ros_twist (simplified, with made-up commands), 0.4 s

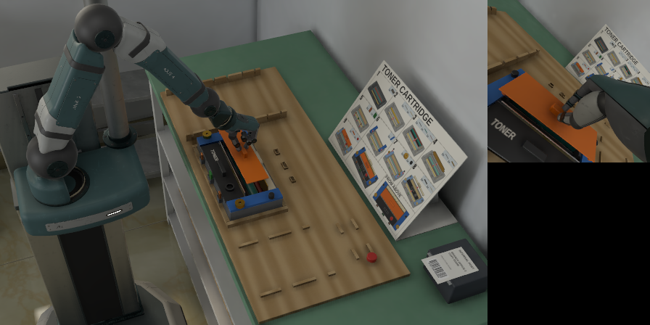R 4 493 132, -3 -1 -100, -4 100 -1, 0, tips 16 35 125, 17 56 125, 7 45 63. Base. Camera 1244 47 1386, -66 24 -71, 34 94 0

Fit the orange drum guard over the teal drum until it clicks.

twist: {linear: {x: 0.016, y: 0.000, z: -0.049}, angular: {x: 0.00, y: -0.01, z: -0.03}}
gripper: {position: 0.000}
thumb: {thumb_x: 0.000, thumb_y: 0.000, thumb_z: 0.000}
index: {index_x: 0.000, index_y: 0.000, index_z: 0.000}
middle: {middle_x: 0.000, middle_y: 0.000, middle_z: 0.000}
cmd_vel: {linear: {x: 0.000, y: 0.000}, angular: {z: 0.000}}
